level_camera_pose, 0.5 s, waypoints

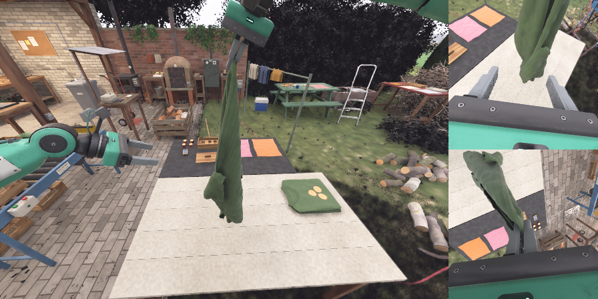R 20 57 481, -36 91 21, -93 -37 0, 3. L -238 300 385, 71 54 45, 52 3 -86, 80. Base. Head -2 36. Camera 942, 0 59 81, 100 0 0
R505514370464591521407463500003 L440575346571554545552503414080 B500500500 E500500

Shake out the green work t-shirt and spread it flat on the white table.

R506517371470592523413463533000 L448585344573546550555503417071
